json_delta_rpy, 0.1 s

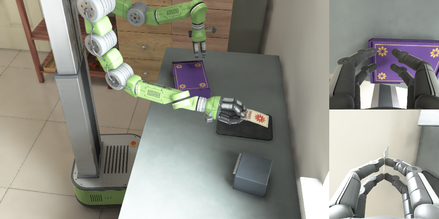R 647 -478 212, 95 -29 -7, -8 -1 -100, 0, tips 18 -5 147, 18 7 146, -18 6 146, -18 -7 146. L 532 55 155, 9 0 -100, 5 -100 0, 29, tips 18 22 147, 18 -23 147, -18 -22 147, -18 22 147. Base. Camera 314 -1572 1208, 2 75 -66, 100 -3 -1

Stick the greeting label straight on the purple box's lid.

{"right": {"position": {"x": 3.8, "y": 23.5, "z": 6.8}, "rotation": {"roll": -0.4, "pitch": -1.8, "yaw": 0.7}}}
